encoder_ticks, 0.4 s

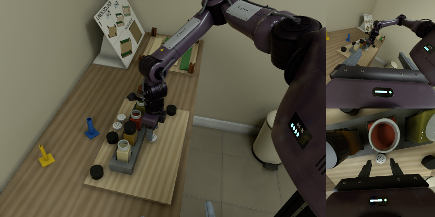R joints 69 77 -102 104 -59 -12 -39, 363 -389 58, 0 0 -100, -45 -89 0, 53. L joints 25 52 -20 113 -67 41 -113, 395 68 370, -18 -97 -16, -89 9 44, 110. Torso joints 823. Camera 473 238 805, -16 -70 -70, -99 16 7
2834,2928,882,3234,1380,1912,1603,53,2337,2635,1815,3330,1281,2512,761,110,823

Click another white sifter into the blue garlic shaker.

2801,2903,870,3197,1427,1909,1585,53,2337,2635,1816,3331,1281,2512,762,110,823
